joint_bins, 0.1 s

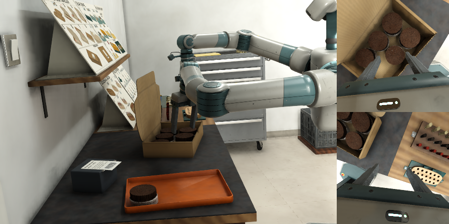R joints 112 39 -104 82 107 -93 17, 677 -283 168, -1 0 -100, 42 -91 0, 100. L joints 89 24 -80 98 81 -86 32, 657 26 82, 21 -18 -96, -66 -75 0, 89. Torso joints 527. Base. Camera 333 1547 519, 24 -94 -23, -97 -23 -8

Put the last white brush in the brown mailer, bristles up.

128 128 128 128 128 128 128 199 129 136 127 130 130 129 126 177 129 128 128 128
